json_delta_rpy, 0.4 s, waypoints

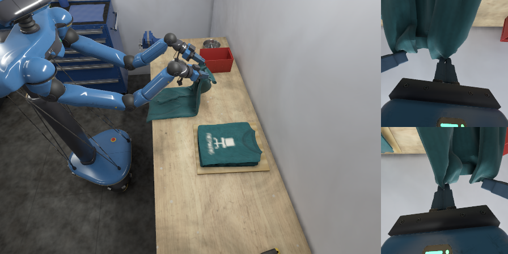R 843 -94 1174, 82 28 -50, -32 95 0, 4. L 846 33 1174, 81 -32 -50, 37 93 0, 3. Base. Camera 593 -1019 1991, 11 57 -81, 99 -15 3

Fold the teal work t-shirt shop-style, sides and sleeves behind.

{"right": {"position": {"x": -34.1, "y": 2.0, "z": 14.5}, "rotation": {"roll": 0.0, "pitch": 0.1, "yaw": 0.0}, "grip": 0.00}, "left": {"position": {"x": -33.4, "y": 2.7, "z": 15.1}, "rotation": {"roll": -0.4, "pitch": 0.3, "yaw": 0.0}, "grip": 0.00}, "base": {"forward": -0.2, "left": 0.0, "turn_left": 0.0}}
